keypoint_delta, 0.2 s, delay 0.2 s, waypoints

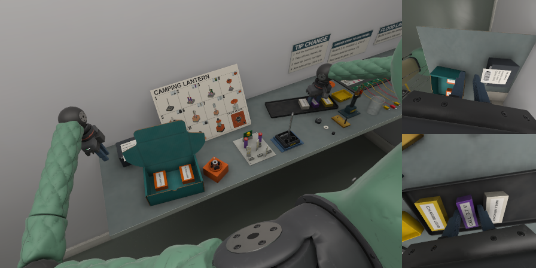R 536 905 1106, -4 99 17, -98 0 -19, 38. L -462 723 649, 17 99 4, -22 0 97, 20. Base. Camera 1805, -7 70 71, 99 10 0

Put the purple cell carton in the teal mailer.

R500500499496500501505500502 L500500500500500500500500500 B500500500
